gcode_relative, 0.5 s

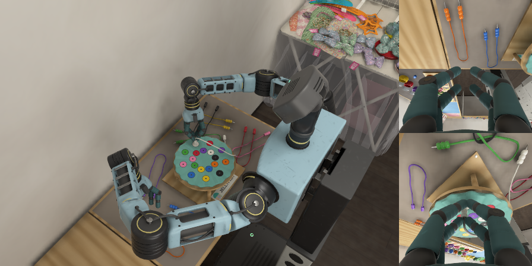R 471 -54 152, -27 22 -94, -64 -77 0, 0, tips 19 -3 132, 19 8 133, -19 6 132, -19 -11 132. L 379 321 211, -43 0 -90, 1 -100 0, 14, tips 19 15 131, 19 -15 131, -19 -15 131, -19 15 131. Base. Camera -92 681 1360, 36 -49 -79, -80 -60 0

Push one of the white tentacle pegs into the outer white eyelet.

T1 G91 G1 X-0.2 Y0.3 Z7.4 A0.0 B0.0 C0.0 S7.1
T1 M100 (thumb) 0.0 -19.4 3.0
T1 M100 (index) 0.0 20.2 4.9
T1 M100 (middle) 0.0 20.2 3.9
T1 M100 (ring) 0.0 -15.7 3.9
T2 G91 G1 X0.0 Y0.0 Z0.0 A0.0 B0.0 C0.0 S14.7
